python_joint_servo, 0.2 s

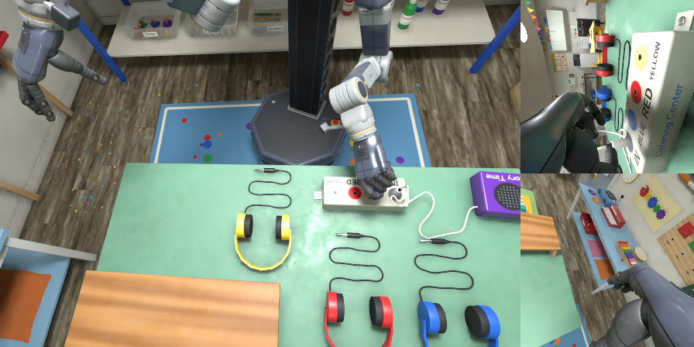R joints -27 96 45 56 -67 -92 2, 654 -194 367, 0 0 -100, 91 -41 0, 96, tips 15 -12 123, 21 106 124, 4 106 125, -13 107 122, -28 104 102. L joints 69 16 -66 112 -31 -75 -11, 455 426 89, -3 76 -65, -99 -11 -8, 21, tips 16 -22 106, 17 -72 108, 6 -44 74, -10 -40 66, -22 -39 59. Torso joints 521. Base. Camera 786 325 765, -31 -27 -91, -45 89 -11
right.servo_j([-0.476, 1.670, 0.790, 0.970, -1.175, -1.614, 0.028])
right.gripper.move(0.096)
right.move_thumb(0.015, -0.012, 0.123)
right.move_index(0.021, 0.106, 0.124)
right.move_middle(0.004, 0.106, 0.125)
right.move_ring(-0.013, 0.107, 0.122)
right.move_little(-0.028, 0.104, 0.102)
left.servo_j([1.212, 0.273, -1.148, 1.948, -0.537, -1.309, -0.200])
left.gripper.move(0.021)
left.move_thumb(0.016, -0.022, 0.106)
left.move_index(0.017, -0.072, 0.108)
left.move_middle(0.006, -0.044, 0.074)
left.move_ring(-0.010, -0.040, 0.066)
left.move_little(-0.022, -0.039, 0.059)
torso.move(0.521)
base.move(0.000, 0.000, 0.000)

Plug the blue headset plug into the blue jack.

left.servo_j([1.128, 0.392, -1.030, 1.991, -0.321, -1.462, -0.146])
left.gripper.move(0.022)
left.move_index(0.016, -0.072, 0.108)
left.move_little(-0.021, -0.039, 0.059)
